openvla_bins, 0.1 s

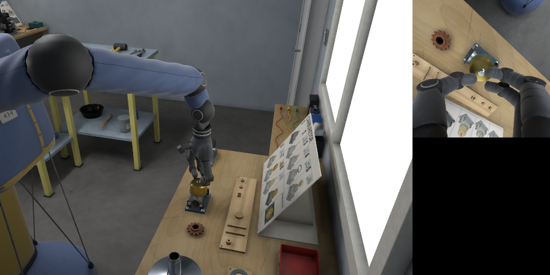R -18 145 1164, -2 87 50, -37 -47 80, 15, tips 0 -20 158, 15 19 160, -15 18 160. Base. Camera 810, 2 -87 -50

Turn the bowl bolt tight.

127 128 128 129 94 108 26 128 128 128 128 128 128 128 128 128 128 128 128
